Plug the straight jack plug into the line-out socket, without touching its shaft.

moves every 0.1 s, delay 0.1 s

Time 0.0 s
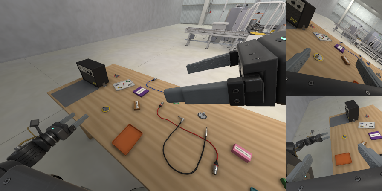C541 R516526292427550548556503582110e626505269 L416605335540507591587466464110e376617212

hold
R500498500 L500498500
R500494500e500494500 L500494500e500494500
R500489500e500488500 L500489500e501488500
R500483500e500482501 L500483500e501483499
R500478500e500479500 L500478500e500479500
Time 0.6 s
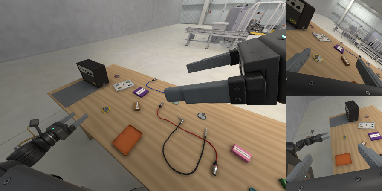C541 R516526292427550548556503582110e626505269 L416604335540507591587466464110e376617212

R500473500e500476499 L500472500e497475501
R500472500e500475499 L500471500e496474501
R500474500e500476499 L500474500e498475500
R500475499e500476500 L500476500e499476500
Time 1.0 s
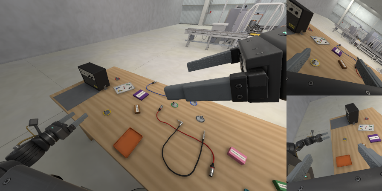C541 R516524292427550548556503582110e626505269 L416603335540507591587466464110e375616213

R500476499e500477500 L500477500e500477500
R500478500e500477500 L500478500e501478499
R500479500e500478500 L500478500e501478499
R500477500e500478500 L500477500e500477500
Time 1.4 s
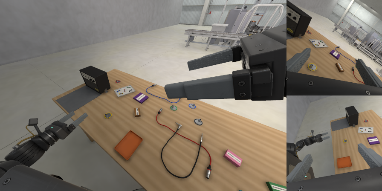C541 R516524292427550548556503582110e626505269 L416603335540507591587466464110e375616213

R500478500e500478500 L500477500e500477500
R500478500e500478500 L500478500e501478499
R500478500e500478500 L500478500e501478499
R500478500e500478500 L500478500e501478499
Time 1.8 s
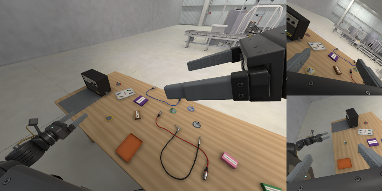C541 R516524292427550548556503582110e626505269 L416603335540507591587466464110e375616213

R500477500e500478500 L500477500e500477500
R500477500e500478500 L500477500e500477500
R500477500e500477500 L500477500e500477500
R500478500e500477500 L500478499e501478499
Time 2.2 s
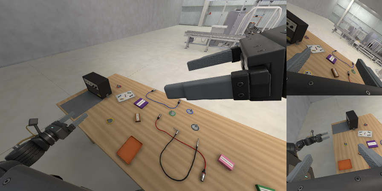C541 R516524292427550548556503582110e626505269 L416603335540507591587466464110e375616213

R500478500e500478500 L500478499e501478499
R501482500e501480501 L500482500e503480499
R501487499e501483502 L500487500e504484499
R500493500e501490501 L501493500e503491499
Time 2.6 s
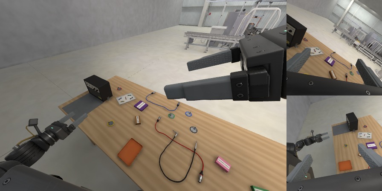C540 R516525292427550548556503582110e626505269 L416603335540507591587466464110e375616212

hold
hold
R500499500
hold
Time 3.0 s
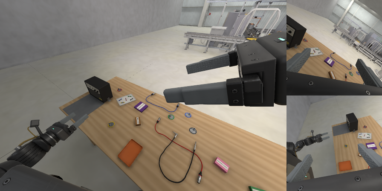C541 R516526292427550548556503582110e626505269 L416605335540507591587466464110e376617212

hold
R505508505499503499500 L500500500
R511517511497506498495
R517527519495509496500
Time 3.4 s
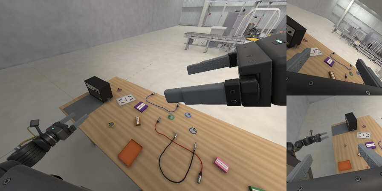C540 R517528294429551549559504581110e626506269 L416605335540507591587466464110e376617212

R521534524494511495490e504506501
R523539527494512494500e506493485
R525541528493513494496e506485477 L500499500
R527541528493514494500e501490489
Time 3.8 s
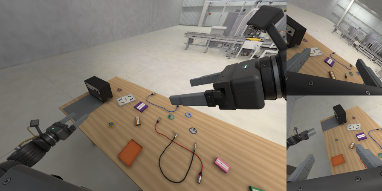C541 R525542303440559554570505571096e627507268 L416605335540507591587466464110e376617212

R528543528493515494496e497502506
R529545530493515493500e494509517
R529546530492515493496e493512520
R529547528492515493500e493513521
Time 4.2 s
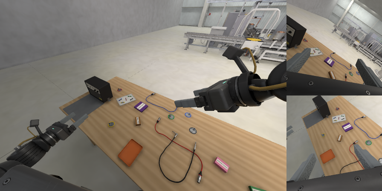C540 R535557313455568558582505557092e627506269 L416604335540507591587466464110e376617213

R530547524493515494495
R531547520493515493500
R532548517493515493496e493515519
R532549515493515495500e495517516
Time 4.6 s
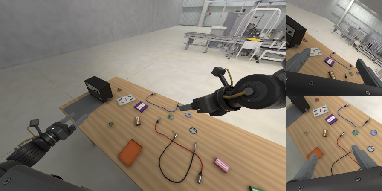C540 R549578324475579557593502537079e625513276 L416604335540507591587466464110e376617212

R532550514494515497496e501522513
R532550510495515499500
R532549506495514500496
R533549502495514500500
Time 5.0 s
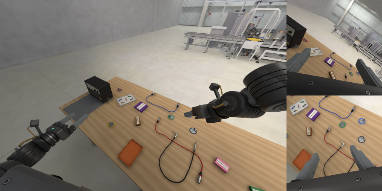C541 R561598329489584553598501517071e626522281 L416605335540507591587466464110e376617212

R533549500496514500495
R533550498496514500500
R532550496495514501496e512532496
R532550495495515501500e511532495
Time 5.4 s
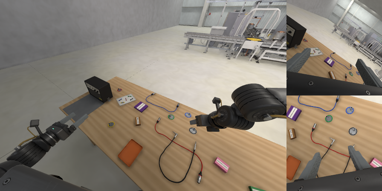C541 R574618329499587549600503498062e630537282 L416605335540507591587466464110e376617212

R532549494496515501496
R532550494496514500500
R532550494495514500496
R530550496495514501500
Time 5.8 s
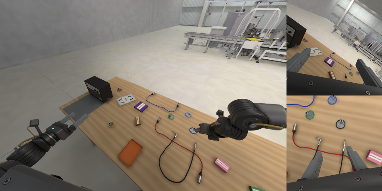C541 R587638327507590542598503478054e635550280 L416604335540507591587466464110e376617212

R529551497495514501496
R526551499496514501500e502529495
R524550501496513500497e498527499
R518544503497511500500e494525502
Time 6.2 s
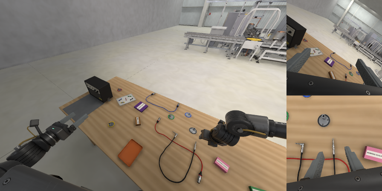C541 R598659326513593534591502459047e637564277 L416604335540507591587466464110e376617212

R512537505497510500500e492522505
R507527506498507501500e491516506
R504518505499505500500
R501510502
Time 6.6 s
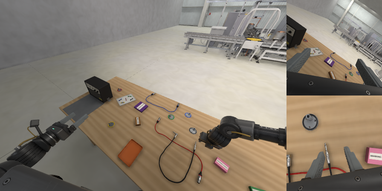C541 R603673328517594528586500448047e635572278 L416605335540507591587466464110e376617212

R500503500500501500500
R500500500
hold
hold
R496504500499500501496
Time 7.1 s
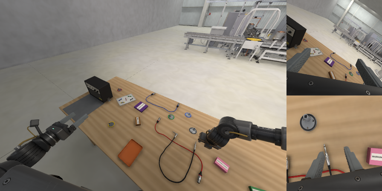C540 R603674328518594528585500447047e634574279 L416604335540507591587466464110e376617212

R492508500498500501491
R487514500498500501500
R484518499497500502495
R482522499497500502500
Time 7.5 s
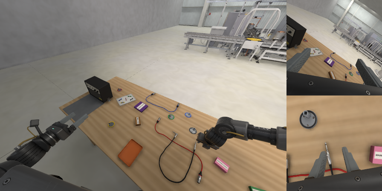C540 R601677328516595526585500447038e631576281 L416604335540507591587466464110e376617212

R483522499497500502500
R488522499
R494519500499501501497
R498514500
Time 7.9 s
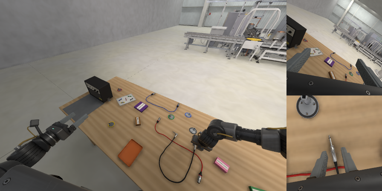C541 R594686328514597522585500447033e626582284 L416604335540507591587466464110e376617212

R499509499500500500500
R500505499
hold
hold
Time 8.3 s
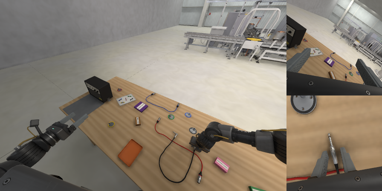C541 R594690328514597522584500446030e625585284 L416604335540507591587466464110e376617212

R500500500500500500470
hold
hold
hold
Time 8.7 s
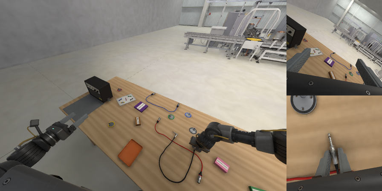C541 R594691328514597522584500446012e625585284 L416604335540507591587466464110e376617212

hold
hold
R500489500
R500478501
R498464504
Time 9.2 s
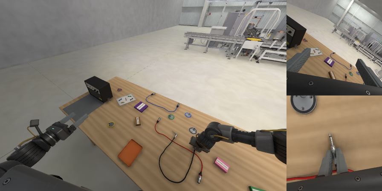C541 R594690327514597522584500446010e625585284 L416604335540507591587466464110e376617212

R496457506e504470507
R494448511501499500500
R493446514501498499500
R492445517501498499500
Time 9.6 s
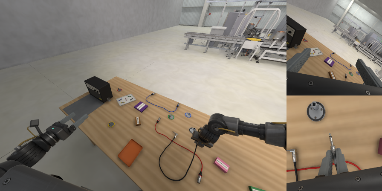C540 R592673330514596523585501447010e627574286 L416605335540507591587466464110e376617212

R491444519501498499500
R491445519501497499500e491462511
R490444519501497499500e488451512
R490445519501497499500e488450509
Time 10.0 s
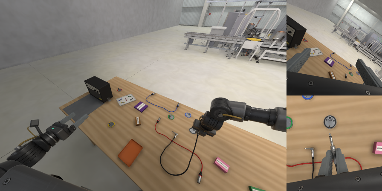C541 R589651337514596525586500450010e625560289 L416605335540507591587466464110e376617212

R490444520502498499500e484447508
R491446519502498499500e484453505
R491445519502497499500e483452502
R491445518501497499500e483453499
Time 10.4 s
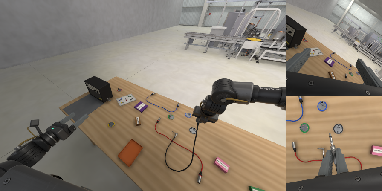C541 R585629345515595528588500453010e620540293 L416605335540507591587466464110e376617212

R491444517501498499500e483458498
R491444516501498499500e482457495
R492444516502498499500e481457493
R493444515502497499500e482461492
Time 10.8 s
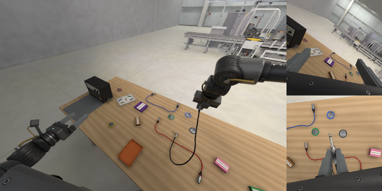C541 R582607352515594530590500456010e613522292 L416604335540507591587466464110e376617212

R493444514e481462490
R493443513501498500500e478461488
R493443513502498499500e477465488
R493442513502498499500e478470489
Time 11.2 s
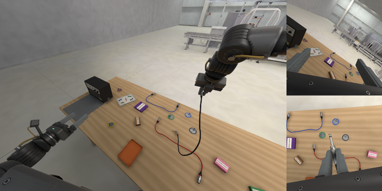C541 R579585357515593533591500459010e605507288 L416605335540507591587466464110e376617212

R493443512502498499500e477473491
R494443512502498499500e471470489
R494443512501497499500e467472489
R493443512501497500500e465477492
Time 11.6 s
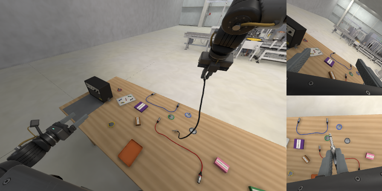C541 R576562362515592536592500461010e596495284 L416605335540507591587466464110e376617212

R493443512502498500500e463482495
R494445513502498499500
R494447513
R495454511501499499500
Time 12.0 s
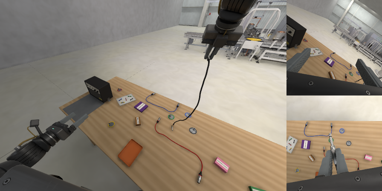C540 R574539367514592538594500465010e580486281 L416604335540507591587466464110e376617212

R495462509502499499500e459499504
R497473506e471500502
R499481503501499500500
R501490501
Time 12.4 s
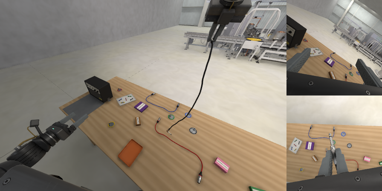C541 R572524371514591539594500466010e564486283 L416605335540507591587466464110e376617212

hold
hold
hold
hold
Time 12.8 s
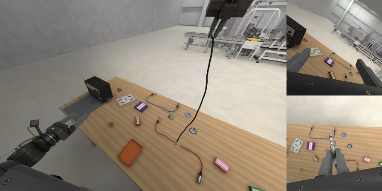C541 R572521371514591540594500467010e561486283 L416605335540507591587466464110e376617212

hold
hold
hold
hold
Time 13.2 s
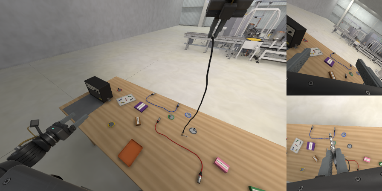C541 R572521371514591540594500467010e562486283 L416605335540507591587466464110e376617212

hold
hold
hold
hold
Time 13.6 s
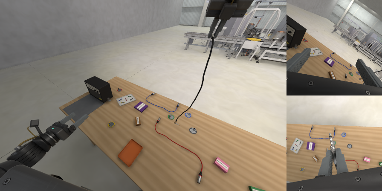C541 R572521371514591540594500467010e561486283 L416605335540507591587466464110e376617212

hold
hold
hold
hold
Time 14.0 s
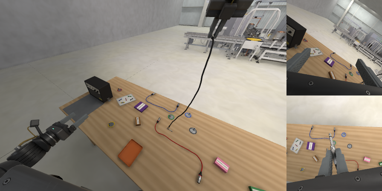C541 R572521371514591540594500467010e561486283 L416605335540507591587466464110e376617212

hold
hold
hold
hold
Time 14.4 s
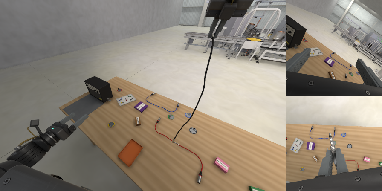C541 R572521371514591540594500467010e562486283 L416605335540507591587466464110e376617212

hold
hold
hold
hold
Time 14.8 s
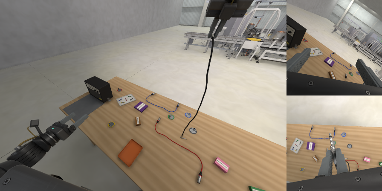C541 R572521371514591540594500467010e561486283 L416605335540507591587466464110e376617212

hold
hold
hold
hold
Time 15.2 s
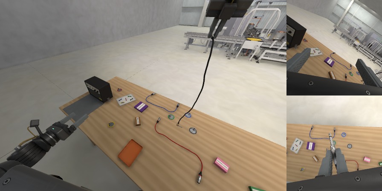C541 R572521371514591540594500467010e561486283 L416605335540507591587466464110e376617212

hold
hold
hold
hold
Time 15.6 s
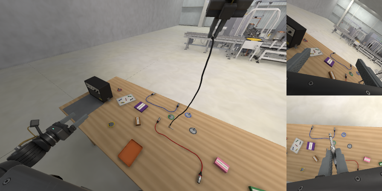C541 R572521371514591540594500467010e561486283 L416605335540507591587466464110e376617212

hold
hold
hold
hold
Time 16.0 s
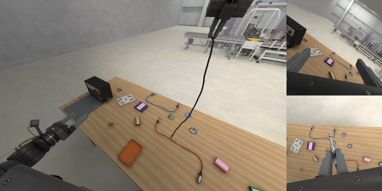C541 R572521371514591540594500467010e561486283 L416605335540507591587466464110e376617212

hold
hold
hold
hold
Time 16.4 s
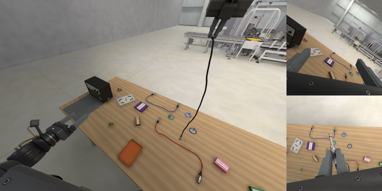C541 R572521371514591540594500467010e561486283 L416605335540507591587466464110e376617212

hold
hold
hold
hold
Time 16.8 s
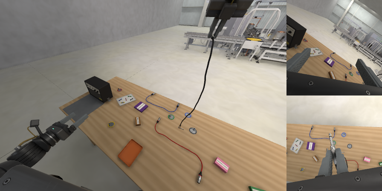C541 R572521371514591540594500467010e561486283 L416605335540507591587466464110e376617212

hold
hold
hold
hold
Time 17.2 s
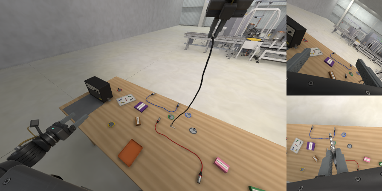C541 R572521371514591540594500467010e561486283 L416605335540507591587466464110e376617212

hold
hold
hold
hold
